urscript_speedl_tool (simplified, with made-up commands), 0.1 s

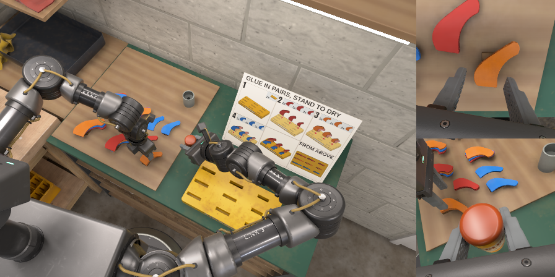R -61 957 456, -57 64 52, 67 0 74, 39. L -229 1051 459, 1 100 0, 76 0 -65, 52. Base. Camera 1116, 1 90 44, 100 -1 0

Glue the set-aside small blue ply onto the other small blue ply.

right: speedl(in_tool([0.000, 0.000, 0.000, 0.00, 0.00, 0.00]), a=5)
right: rq_move(188)
left: speedl(in_tool([0.120, -0.098, -0.018, 0.00, 0.01, -0.25]), a=5)
left: rq_move(135)
set_base([0.000, 0.000, 0.00])
